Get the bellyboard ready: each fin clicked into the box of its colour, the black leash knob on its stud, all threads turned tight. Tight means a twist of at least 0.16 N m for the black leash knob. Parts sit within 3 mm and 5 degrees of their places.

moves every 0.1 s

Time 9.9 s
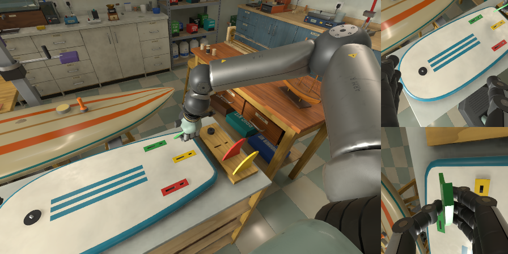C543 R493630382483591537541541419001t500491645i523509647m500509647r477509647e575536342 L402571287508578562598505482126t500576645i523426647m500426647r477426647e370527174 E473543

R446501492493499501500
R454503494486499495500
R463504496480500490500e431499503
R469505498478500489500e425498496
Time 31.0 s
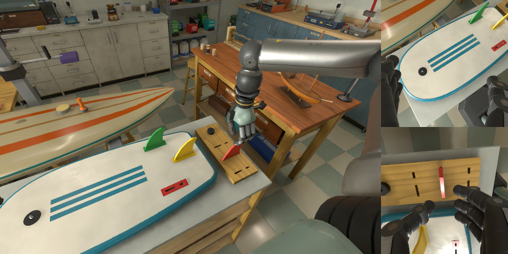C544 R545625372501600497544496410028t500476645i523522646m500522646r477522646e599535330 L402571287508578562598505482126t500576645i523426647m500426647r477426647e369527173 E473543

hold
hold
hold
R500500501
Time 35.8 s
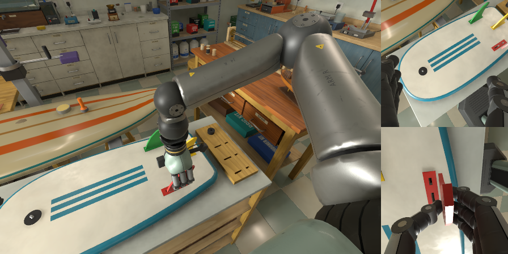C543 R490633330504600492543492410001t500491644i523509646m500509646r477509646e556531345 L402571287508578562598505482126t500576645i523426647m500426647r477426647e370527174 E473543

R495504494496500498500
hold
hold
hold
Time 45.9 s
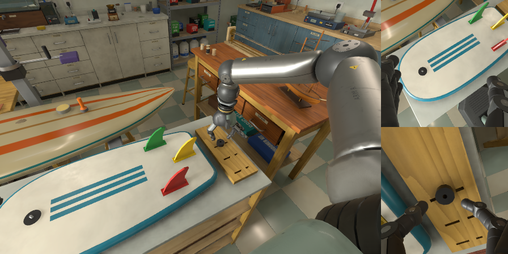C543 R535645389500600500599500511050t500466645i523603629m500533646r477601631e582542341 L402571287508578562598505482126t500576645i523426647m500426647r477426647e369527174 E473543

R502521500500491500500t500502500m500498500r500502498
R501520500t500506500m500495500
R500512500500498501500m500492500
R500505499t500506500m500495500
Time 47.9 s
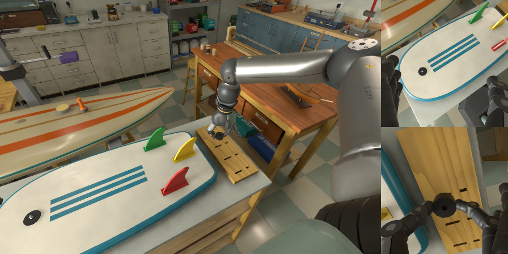C544 R531638388498599514597499523028t500476644i523583643m500522646r477584643e589541337 L402571287508578562598505482126t500576645i523426647m500426647r477426647e370527173 E473543

R469460482525489504500i500495502e522496488
R460464480516487502500e497489500
R455471480507485500500e482485507
R451476479502484499500e473482510
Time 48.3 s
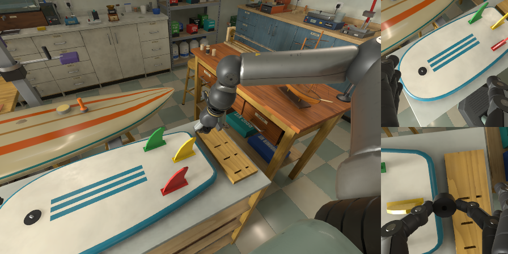C543 R514622381488591539591494541028t500476644i523579644m500522646r477584643e591537336 L401571287508578562598505482126t500576645i523426647m500426647r477426647e369527174 E473543

R451482478499484498500
R452486478498484498500
R460494480499486499500
R470502485502489500500
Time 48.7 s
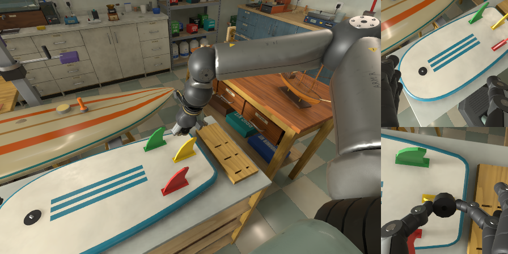C543 R494617372483592535579492561028t500476644i523579644m500522646r477584643e577531341 L402571287508578562598505482126t500576645i523426647m500426647r477426647e370527174 E473543

R483504491502493501500
hold
hold
hold
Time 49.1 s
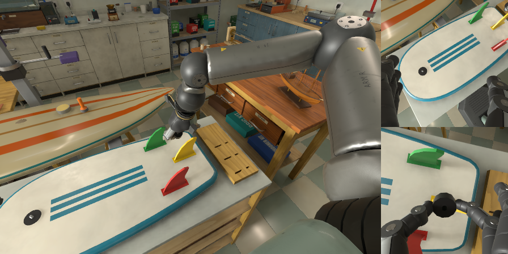C543 R489618370480591535575491565028t500476644i523579644m500522646r477584643e574532342 L402571287508578562598505482126t500576645i523426647m500426647r477426647e369527174 E473543

hold
hold
B500502500
B500508500
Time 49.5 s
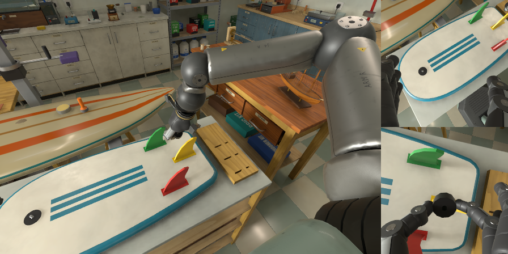C543 R489618370480591535575492565028t500476644i523579644m500522646r477584643e574532342 L402571287508578562598505482126t500576645i523426647m500426647r477426647e369527174 E473543

B499518500
R498499498 B498529499
B497538499
B497547499
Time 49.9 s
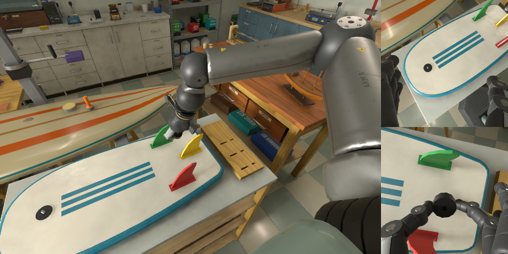C544 R488618370479591535575492565028t500476644i523579644m500522646r477584643e572532341 L401571287507578562598505482126t500576645i523426647m500426647r477426647e368527173 E473543

B496554499
B496559499
B496561499
B496564499
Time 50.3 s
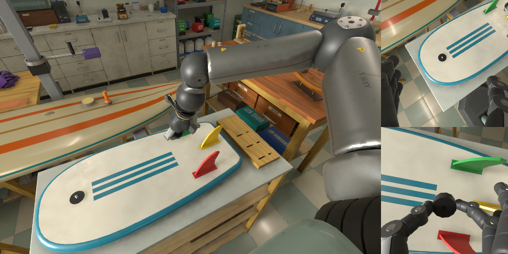C543 R489618370480591535575492565028t500476644i523579644m500522646r477584643e574532342 L402571287508578562598505482126t500576645i523426647m500426647r477426647e369527174 E473543

B496563499
B496561499
B496556499
B497551499
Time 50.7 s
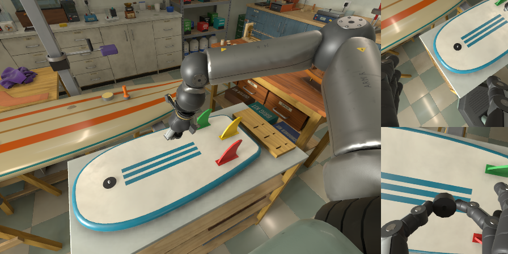C543 R489618370480591535575491565028t500476644i523579644m500522646r477584643e575532342 L402571287508578562598505482126t500576645i523426647m500426647r477426647e370527174 E473543

B497544499
B498536499
B498526499
R503500500500500500500 B499516500
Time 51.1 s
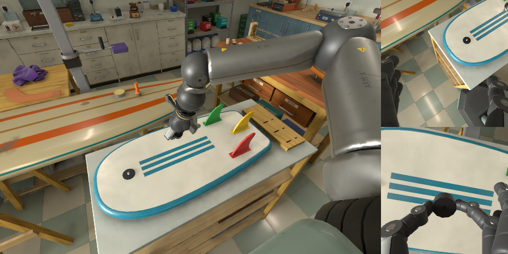C543 R490618370480591535575491565028t500476644i523579644m500522646r477584643e576532342 L402571288508578562598504482126t500576645i523426647m500426647r477426647e371526175 E473543

hold
hold
R499501499500499500500 B500500500
R478505490501492499500
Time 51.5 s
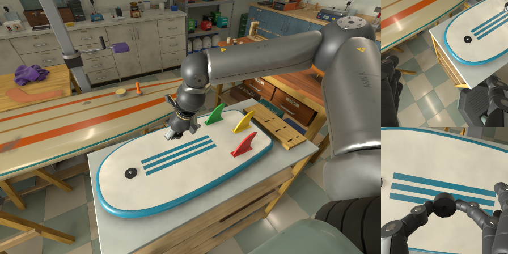C543 R489619370480592535575491566028t500476644i523579644m500522646r477584643e573532342 L402571287507578562598505482126t500576645i523426647m500426647r477426647e369526174 E473543

R455510479502484498500
R446514475503481498500
R447517476503480498500
R450519477502481498500e452507503
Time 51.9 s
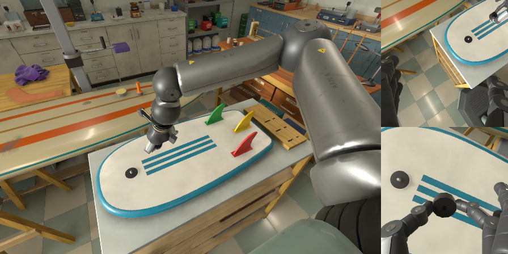C543 R468625361474591532554486583028t500476644i523579644m500522646r477584643e556534346 L402571287508578562598505482126t500576645i523426647m500426647r477426647e370527174 E473543

R453521478500482496500e448508500
R460522483492484489500e441508495
R465522486484487481500e427502485
R471523490483490480500e425503478
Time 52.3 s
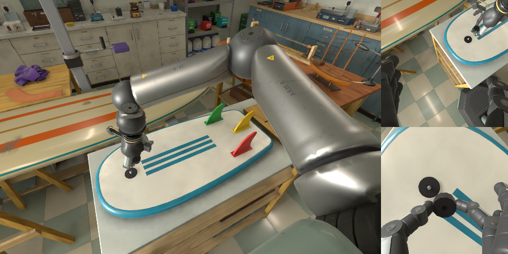C543 R449635353484598515531490595028t500476644i523579644m500522646r477584643e528536343 L402571287507578562598505482126t500576645i523426647m500426647r477426647e369527174 E473543

R479524493486493484500e436513477
R490517496491497491500
R499507498
R503500500500500500500
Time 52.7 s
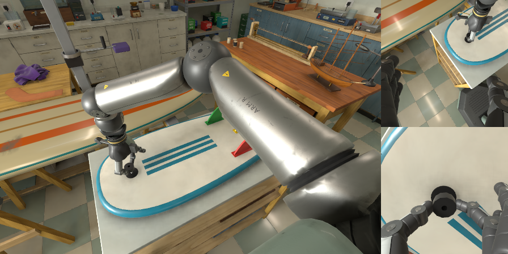C543 R443643350500600500523500597028t500476644i523579644m500522646r477584643e511540336 L402571287508578562598505482126t500576645i523426647m500426647r477426647e371526174 E473543

hold
hold
hold
R500502499
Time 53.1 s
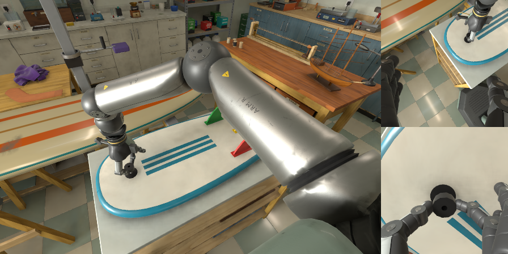C543 R443643351500600500523500597028t500476644i523579644m500522646r477584643e510540336 L402571287508578562598505482126t500576645i523426647m500426647r477426647e370527174 E473543

R501503498500500500500
R502503498
R502503499
R502503499
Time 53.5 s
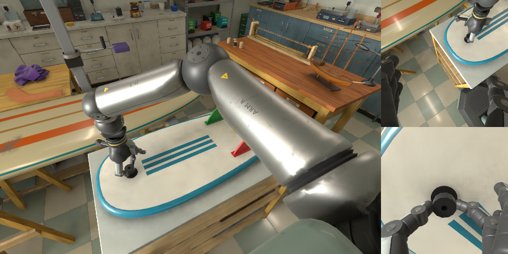C543 R443645350500600500523500597028t500476644i523579644m500522646r477584643e510542336 L402571287508578562598505482126t500576645i523426647m500426647r477426647e370527174 E473543

R501503499
R501503499
R501504500
R501505500
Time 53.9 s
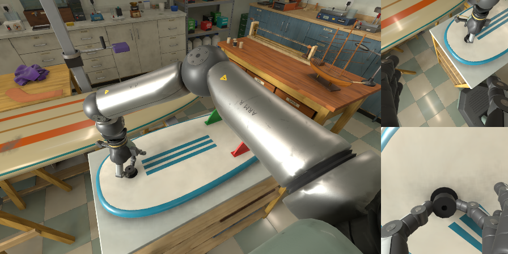C543 R443646350500600500523500597028t500476644i523579644m500522646r477584643e509543336 L402571287508578562598505482126t500576645i523426647m500426647r477426647e370527174 E473543

R501504500
hold
R500501500
hold
hold
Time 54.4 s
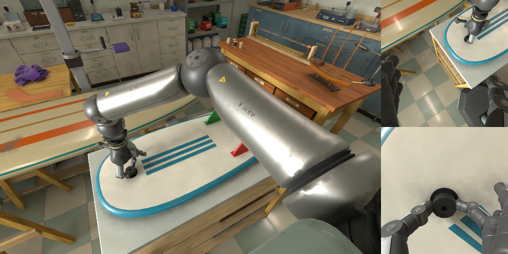C543 R443647350500600500523500597028t500476644i523579644m500522646r477584643e509543337 L402571287508578562598505482126t500576645i523426647m500426647r477426647e370527174 E473543

R500501500500523500500
R500501500500546500500
R500501500500555500500
R501501500500556500500
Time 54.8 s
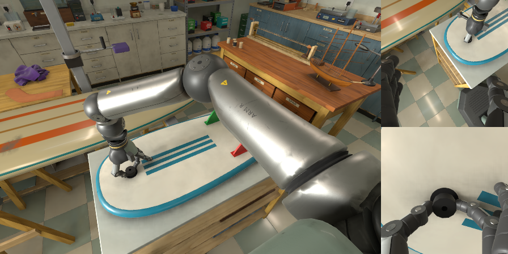C543 R443647350500600500570500572028t500476644i523579644m500522646r477584643e510548338 L402571287508578562598505482126t500576645i523426647m500426647r477426647e370527174 E473543

R501501500501556500500e501507502
R500500500501555500500e499502500
R500501500501555500500e499503501
R501500500500557501500e501500500
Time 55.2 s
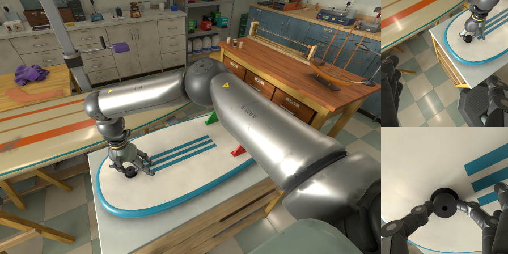C543 R443647350500600500600500497028t500477644i523579644m500522646r477584643e511550338 L402571287508578562598505482126t500576645i523426647m500426647r477426647e370527174 E473543

R501500500500557501500e500498499
R500501500501555500500e498501500
R500500500501555500500e498503499
R500500500501556500500e498504499
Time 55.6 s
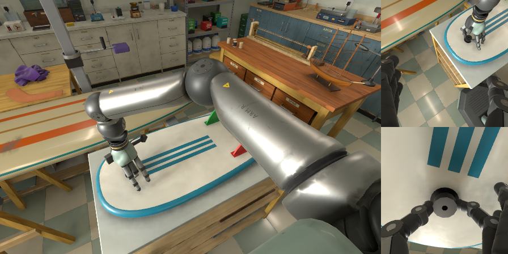C543 R443648350500600500564500423028t500477644i523579644m500522646r477584643e511550338 L402571287508578562598505482126t500576645i523426647m500426647r477426647e370527174 E473543

R501500500500556500500e499502500
R500500499500556500500e498498500
R500501499501555500500e498500500
R500500499501556500500e498502499
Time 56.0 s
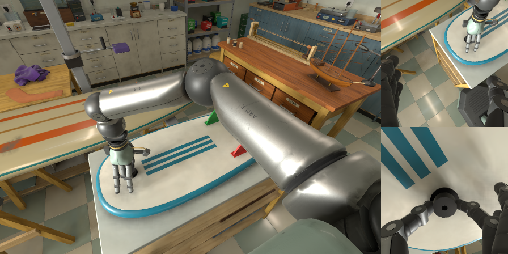C543 R443648350500600500486500401028t500476644i523579644m500522646r477584643e511550338 L402571287508578562598505482126t500576645i523426647m500426647r477426647e370527174 E473543

R500500499501556500500e498499500
R500500499501555500500e498500500
R500500499501555500500e497501498
R500500500501555500500e497500499
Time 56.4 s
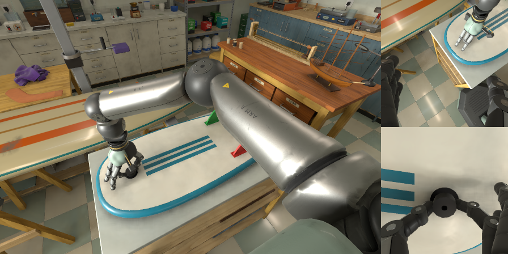C543 R443648350500600500416500445028t500476644i523579644m500522646r477584643e511549338 L402571287508578562598505482126t500576645i523426647m500426647r477426647e370527174 E473543

R500500500501555500500e498503500
R500500500501556500500e498502500
R500500500500556500500e497499499
R500500500500556500500e497500499
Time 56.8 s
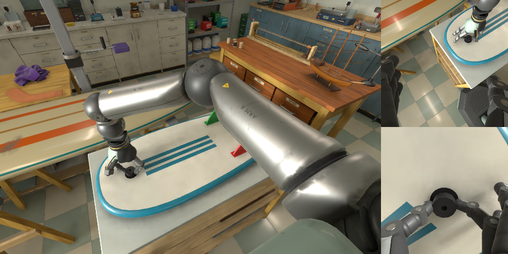C543 R443648350500600500403500525028t500476644i523579644m500522646r477584643e511550338 L402571287508578562598505482126t500576645i523426647m500426647r477426647e370527174 E473543

R500500500501555500500e497501498
R500500500501556500500
R500500500500556500500e499510501
R500500500500552500500t500517495i500499501m500475490r500504498
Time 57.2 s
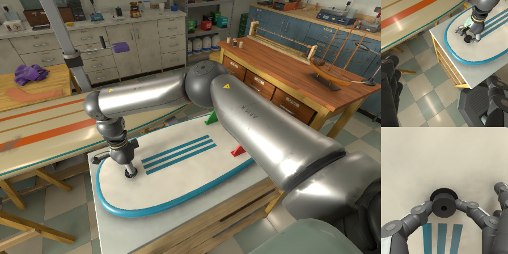C543 R443648350500600500452500588028t500476644i523579644m500521646r477584643e511551338 L402571287508578562598505482126t500576645i523426647m500426647r477426647e370527174 E473543

R500500500500533500500t500506499i500499500m500491498r500501499
R500500499500511500500t500500499i500500499m500500501r500499500
Rt500500499i500501500m500501500
Rt500500499i500501500r500500501
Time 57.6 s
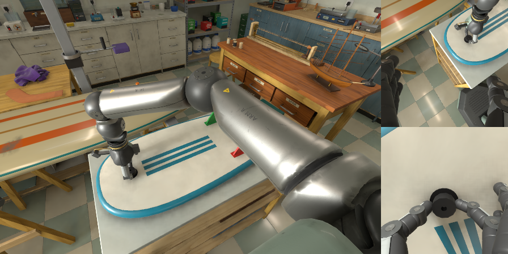C543 R443649350501600500480500598032t500474644i523578644m500523647r477584643e511554338 L402572287508578562598505482126t500576645i523426647m500426647r477426647e370527174 E473543

Rt500499500m500500499r500502499
Rt500497500i500504498m500503499r500504498
Rt500494500i500510494m500506500r500508495
Rt500494501i500515491m500506501r500512492
